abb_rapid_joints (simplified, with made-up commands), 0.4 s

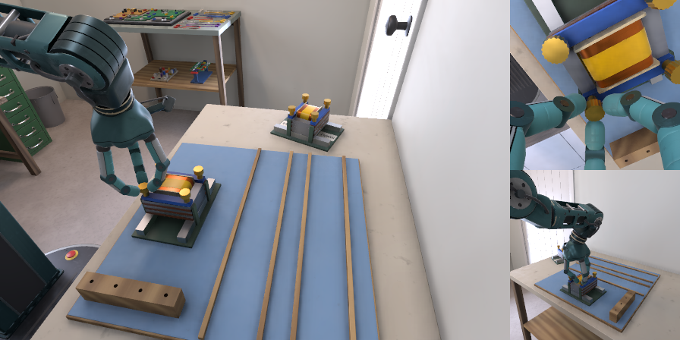R joints -1 35 48 26 -101 56, 535 38 103, 8 -12 -99, 58 -80 14, 18, tips 0 -18 152, 15 9 151, -15 8 151. Torso joints 837. Base. Camera 839 -286 455, -21 74 -64, 97 25 -3
MoveAbsJ [-1.0,34.7,47.7,26.1,-100.8,56.1], v10, fine, tool0;
g_MoveTo 18.1;
Set_thumb [0.0,-18.2,151.6];
Set_index [14.8,8.5,151.1];
Set_middle [-14.5,8.4,151.4];
Set_torso [837.0];
Set_base [0.0,0.0,0.0];

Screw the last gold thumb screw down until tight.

MoveAbsJ [-1.0,34.7,47.6,26.1,-100.7,55.9], v10, fine, tool0;
g_MoveTo 11.5;
Set_thumb [0.0,-15.7,152.7];
Set_index [15.5,9.1,152.4];
Set_middle [-15.2,8.9,152.4];
Set_base [-0.1,0.0,0.0];
